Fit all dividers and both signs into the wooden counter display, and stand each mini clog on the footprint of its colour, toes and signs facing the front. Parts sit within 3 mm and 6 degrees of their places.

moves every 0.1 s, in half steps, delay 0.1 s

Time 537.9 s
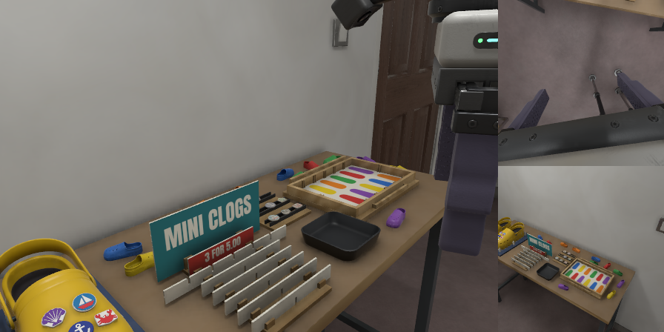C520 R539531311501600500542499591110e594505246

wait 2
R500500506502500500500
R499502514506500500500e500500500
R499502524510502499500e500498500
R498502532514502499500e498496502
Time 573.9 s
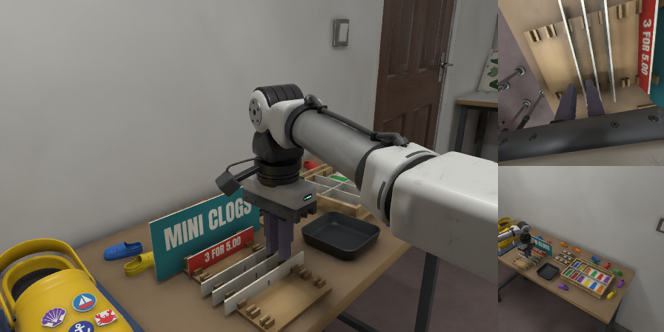C520 R513584375501600500432500573016e557534296

hold
R500502500
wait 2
R500510500
R500518500
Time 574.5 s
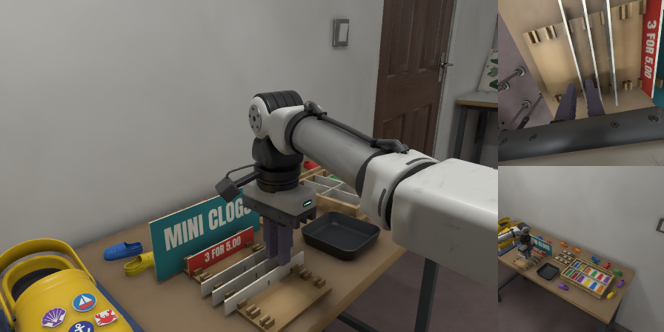C520 R513585375501600500432500573016e557535296

R500524500
R500526500500498502500
R500524500
R500518500500500500484e500502500
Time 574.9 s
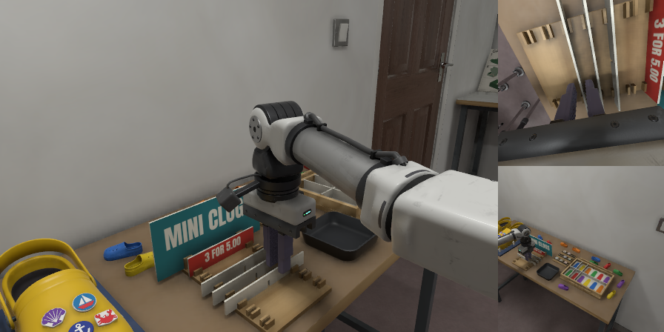C520 R513590375500600500432500573016e558538296

hold
R500502500
hold
hold
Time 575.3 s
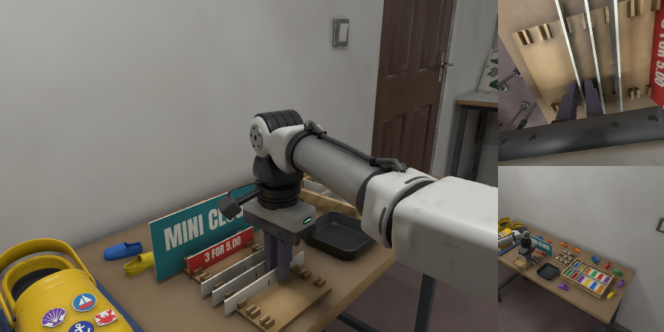C520 R513592375500600500432500573002e558538296

hold
R500498500
R500488500
R500474500
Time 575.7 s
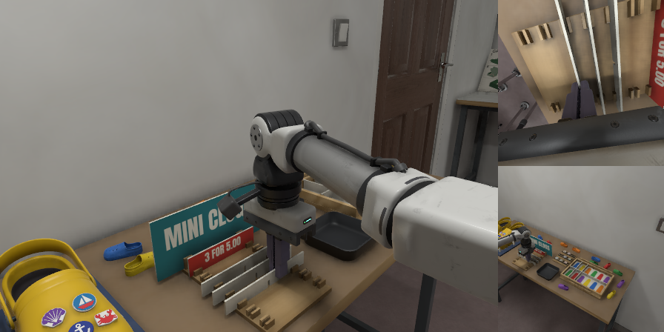C520 R513591375500600500432500573002e558537296

R500456500
R500444502
R506446508500504500500
R515456521500510500500e493474510
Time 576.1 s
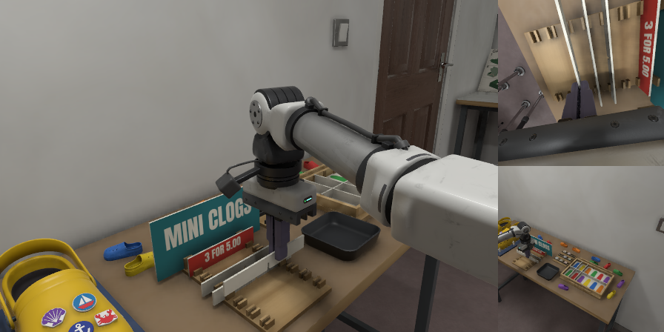C520 R513581376500600500432500574002e557533296

R530472544498524500500e491478526
R547486568498534500500e488486543
R556496583500542502500e487492553
R560500589500546502500
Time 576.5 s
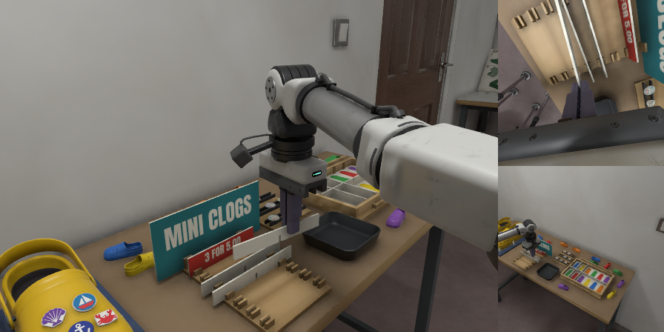C520 R522577388500600499451500587002e555530304

R562500589500546500500
R564502589500546500500
R562500589500546500500e494490572
R562500589500546502500e498490570
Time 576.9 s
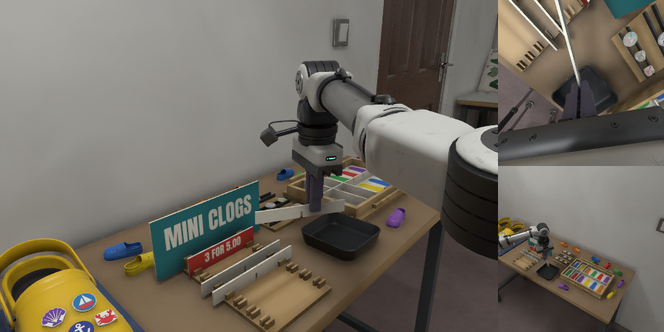C520 R535577407499600499482501598002e553529318

R562498589502546502500e502494576
R563500591502546500500e506496580
R561502591500546500500e510494585
R561500591500546502500e514492583
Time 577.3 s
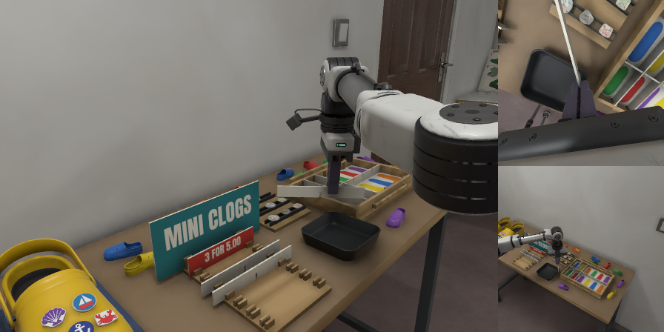C520 R548577426498600500516500599002e554528335

R562498589502546502500e518492583
R562500589502546500500e522492579
R562500589502546500500e528492586
R562500589502546502500e532492582
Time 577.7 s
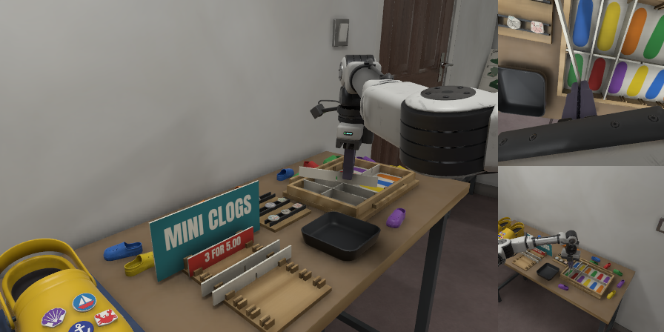C520 R561577445498600501548500588002e559526353

R558500583502542502500e536494580
R550504573500536500500e536494570
R537508554502528500500
R524516535502520500500
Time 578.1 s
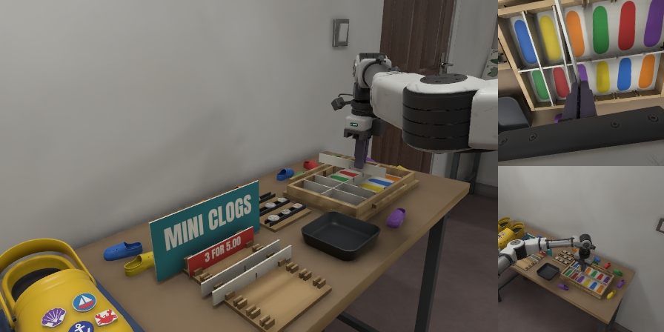C520 R572578460498600502570500572002e566525368

R511518517
R504520506
R502514500
hold
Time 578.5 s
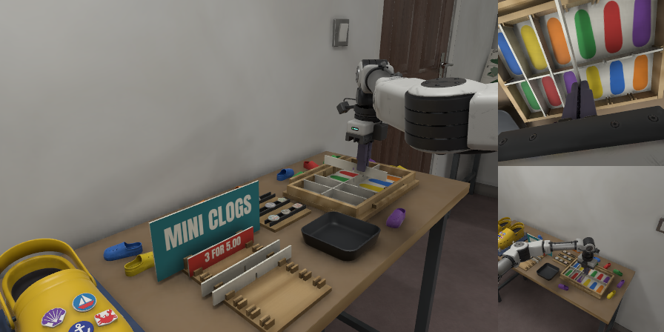C520 R573581462498600503573499569002e567527370

hold
hold
R498506500500500502500
R498514500
R500518498
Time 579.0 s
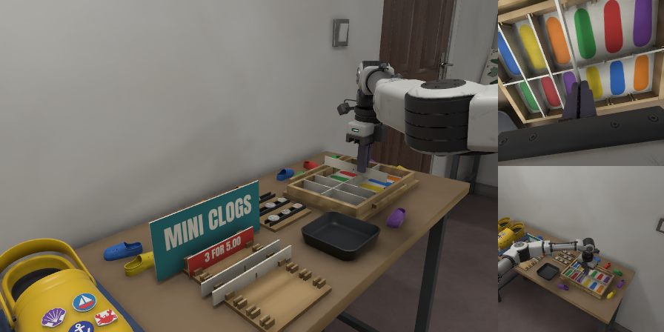C520 R573582462497600503573500569002e567527369

R500516498
R500512498
R502506498
R502506498496500498500
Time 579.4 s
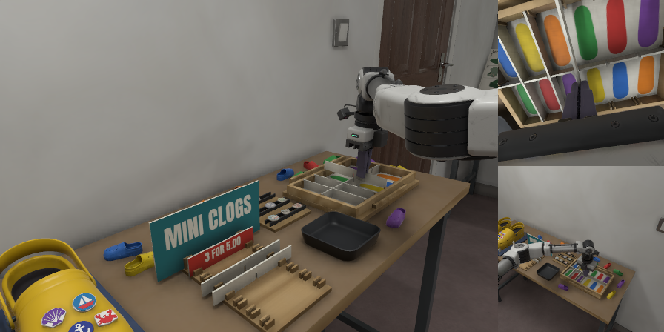C520 R573585462497600503573500569002e567529369

R500508500494500496500
R500512500
R500516500498500498500
R500516500
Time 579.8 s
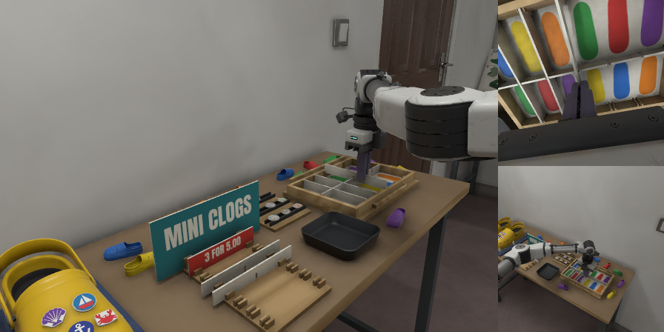C520 R573587461499600500573500569002e568530370

R500516500
R500512500
R500508500
hold
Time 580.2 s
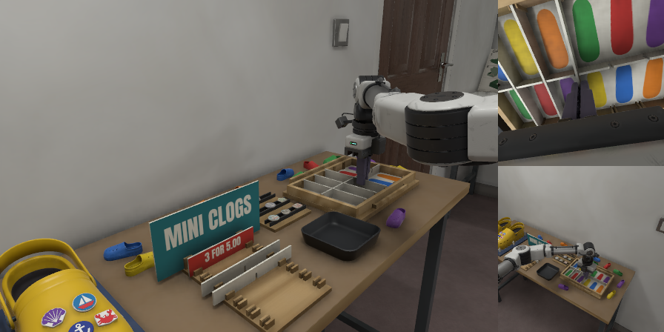C520 R573590461500600500573500569002e568531371

hold
R500502500500500500514
hold
hold
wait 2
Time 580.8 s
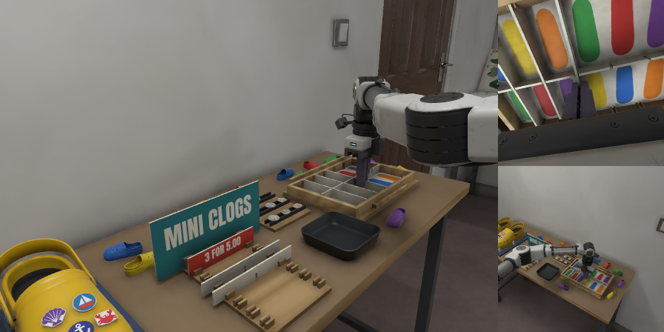C520 R573590461500600500573500569013e569531371

hold
R498498500
R498488500
R500474500e498482504
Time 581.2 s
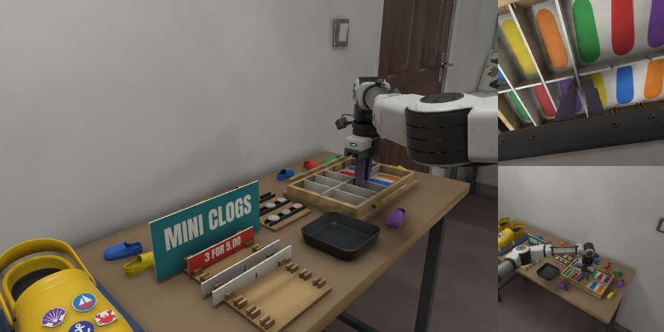C520 R573590461500600500573500569016e568531371

R500460498e494472498
R494452492500496500500
R477462473500484500500
R460476452500474500500
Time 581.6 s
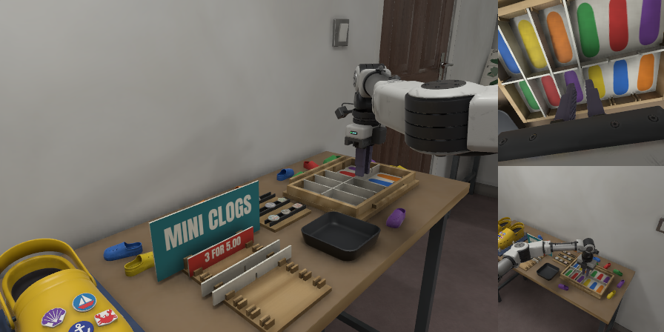C520 R571581459500600500569500572016e566526368

R443490431500462500500
R436498419500456500500e462506424
R432502412498454498500e464504414
R432502412500452498500e468502416
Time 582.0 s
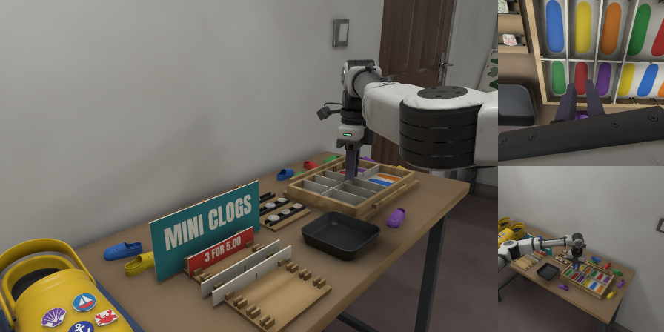C520 R559580443500600500545500589016e558527352

R430502414500452500500
R430500414500452500500
R432500414498452500500
R432502414498454500500e490506423
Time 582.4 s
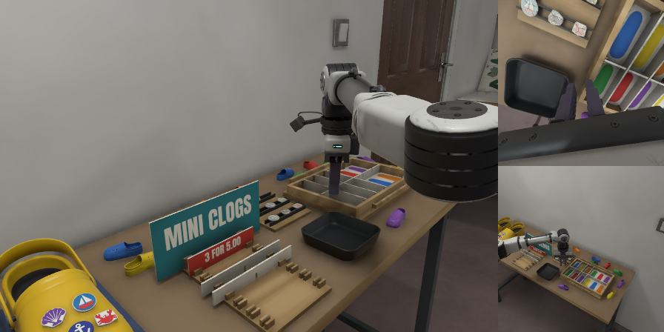C520 R544580425500600500511500599016e554530335

R430502414500454500500e492500427
R430502412500452500500e496504426
R432502412500452500500e497504434
R432502414500454500500e501504436
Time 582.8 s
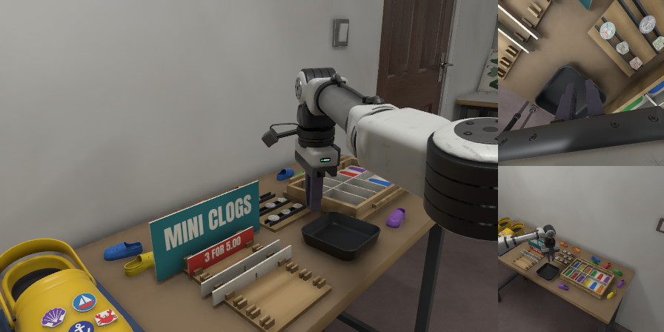C520 R530581407500600500477500597016e553530319

R430500414500454500500e503502442
R432500414500454500500e505502446
R436502419500456500500e507504450
R442504425500458500500e506502458
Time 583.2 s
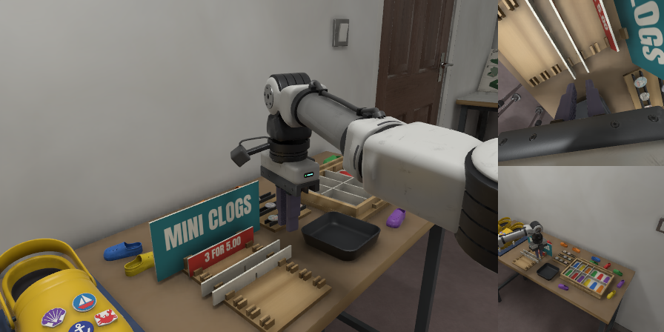C520 R515581389500600500446500584016e554531307

R455508442500468500500e506502468
R468514458500478500500
R483518479498488500500
R492518494
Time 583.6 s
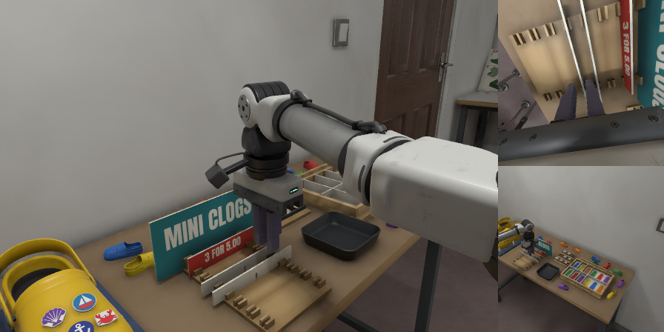C520 R508583380501600500432500573016e555532303

R500512502
hold
R500500500
hold
R500502500
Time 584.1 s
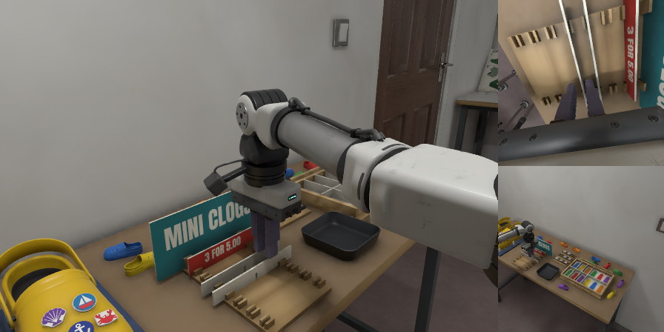C520 R508585380501600500432501573016e555533303

R500508500
R500518500502500500500
R500524500
R500526500
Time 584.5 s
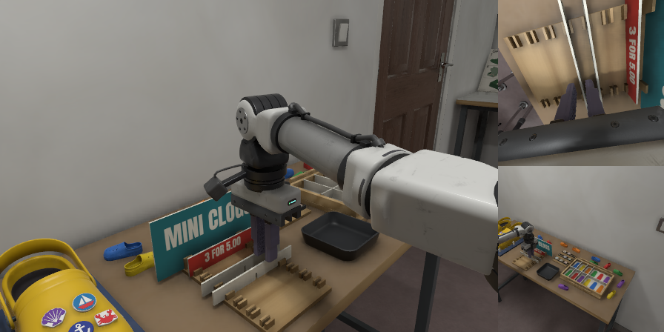C520 R508588380500600500432500573016e556535303

R500522500
R500518500500502500484
hold
R500504500500500500500
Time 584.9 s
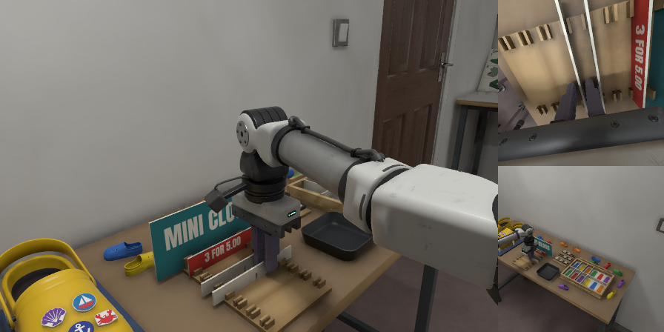C520 R508592380501600500432500574016e556537303

hold
hold
hold
R500498500
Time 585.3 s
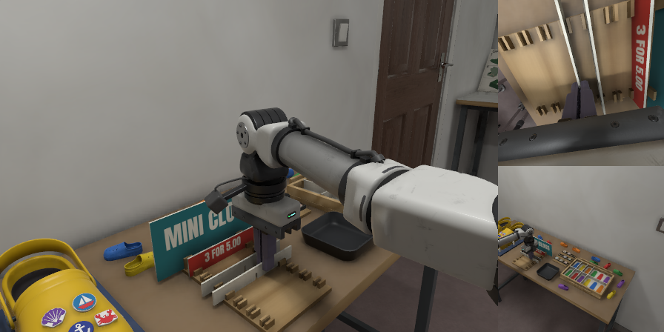C520 R508592380500600500432500573002e556537303

R500486500
R500470500e496482500
R500452500e494470500
R502440502e494466500
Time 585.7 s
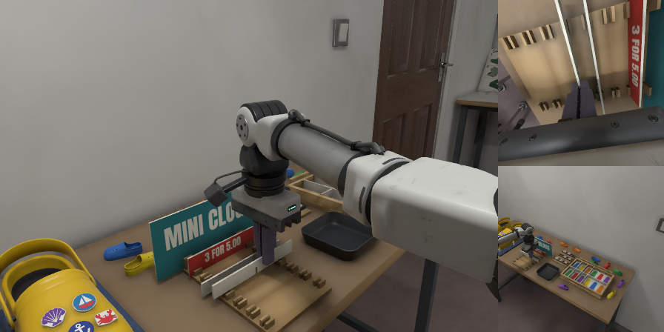C520 R508586380500600500432500573002e555534302

R511444513500506500500
R523458529500514500500
R543478554498526500500
R560490575498536500500e494492540
